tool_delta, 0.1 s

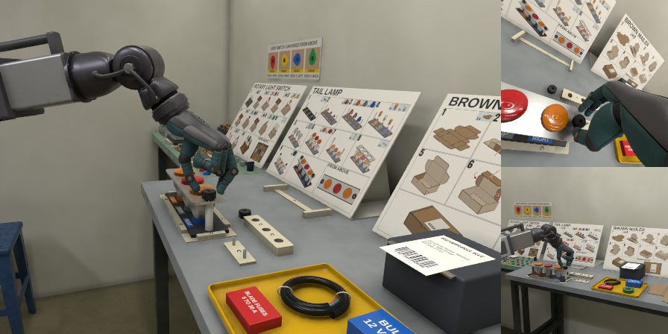R -70 188 647, 0 100 -1, 100 0 4, 29, tips 14 26 122, 24 69 123, 7 70 123, -8 30 71, -17 31 63. Base. Camera 282, 1 23 97, 100 -3 0

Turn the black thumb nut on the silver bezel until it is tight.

R499500503499501448501t500500500i500500500m500500500r499501504l500500503
